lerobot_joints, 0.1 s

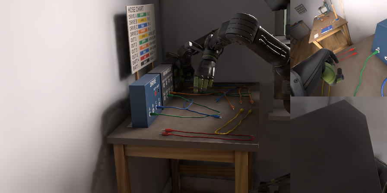R joints 109 29 -123 77 -97 91 -42, 581 -292 39, 14 4 -99, -1 -100 -5, 0, tips 15 36 105, 19 57 107, 6 45 63, -10 43 56, -22 41 51. L joints 137 45 -125 126 -88 104 -17, 398 283 138, 24 0 -97, 1 -100 0, 9, tips 18 -30 107, 18 -64 108, 7 -43 74, -10 -40 66, -21 -39 59. Torso joints 255. Base. Camera 142 1651 504, 32 -91 -26, -95 -31 -7
{"right_j1.pos": 109.5, "right_j2.pos": 29.2, "right_j3.pos": -123.4, "right_j4.pos": 77.2, "right_j5.pos": -97.4, "right_j6.pos": 90.8, "right_j7.pos": -42.4, "right_grip.pos": 0, "right_thumb_x.pos": 15.1, "right_thumb_y.pos": 36.0, "right_thumb_z.pos": 104.9, "right_index_x.pos": 18.8, "right_index_y.pos": 57.1, "right_index_z.pos": 107.3, "right_middle_x.pos": 6.4, "right_middle_y.pos": 44.9, "right_middle_z.pos": 62.7, "right_ring_x.pos": -9.9, "right_ring_y.pos": 43.1, "right_ring_z.pos": 55.8, "right_little_x.pos": -21.9, "right_little_y.pos": 41.4, "right_little_z.pos": 51.3, "left_j1.pos": 137.0, "left_j2.pos": 44.8, "left_j3.pos": -125.5, "left_j4.pos": 125.9, "left_j5.pos": -88.0, "left_j6.pos": 103.9, "left_j7.pos": -17.4, "left_grip.pos": 9, "left_thumb_x.pos": 17.5, "left_thumb_y.pos": -30.2, "left_thumb_z.pos": 106.6, "left_index_x.pos": 17.6, "left_index_y.pos": -64.3, "left_index_z.pos": 107.8, "left_middle_x.pos": 6.5, "left_middle_y.pos": -43.4, "left_middle_z.pos": 73.9, "left_ring_x.pos": -10.0, "left_ring_y.pos": -39.8, "left_ring_z.pos": 65.9, "left_little_x.pos": -21.5, "left_little_y.pos": -38.7, "left_little_z.pos": 59.2, "t1.pos": 255.2, "forward.pos": 0.0, "left.pos": 0.0, "turn_left.pos": 0.0}

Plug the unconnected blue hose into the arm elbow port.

{"right_j1.pos": 109.2, "right_j2.pos": 28.8, "right_j3.pos": -123.3, "right_j4.pos": 76.0, "right_j5.pos": -97.4, "right_j6.pos": 90.5, "right_j7.pos": -43.1, "right_grip.pos": 0, "right_thumb_x.pos": 21.1, "right_thumb_y.pos": 49.0, "right_thumb_z.pos": 98.9, "right_index_x.pos": 21.3, "right_index_y.pos": 43.6, "right_index_z.pos": 99.2, "right_middle_x.pos": 6.4, "right_middle_y.pos": 44.9, "right_middle_z.pos": 62.6, "right_ring_x.pos": -10.0, "right_ring_y.pos": 43.4, "right_ring_z.pos": 55.6, "right_little_x.pos": -21.5, "right_little_y.pos": 41.4, "right_little_z.pos": 51.3, "left_j1.pos": 136.9, "left_j2.pos": 44.7, "left_j3.pos": -125.5, "left_j4.pos": 125.8, "left_j5.pos": -88.0, "left_j6.pos": 103.8, "left_j7.pos": -17.4, "left_grip.pos": 9, "left_thumb_x.pos": 17.0, "left_thumb_y.pos": -29.4, "left_thumb_z.pos": 106.0, "left_index_x.pos": 17.5, "left_index_y.pos": -64.0, "left_index_z.pos": 107.7, "left_middle_x.pos": 6.5, "left_middle_y.pos": -43.9, "left_middle_z.pos": 73.2, "left_ring_x.pos": -10.0, "left_ring_y.pos": -39.8, "left_ring_z.pos": 66.0, "left_little_x.pos": -20.9, "left_little_y.pos": -39.0, "left_little_z.pos": 59.4, "t1.pos": 255.2, "forward.pos": 0.1, "left.pos": -0.1, "turn_left.pos": 0.0}
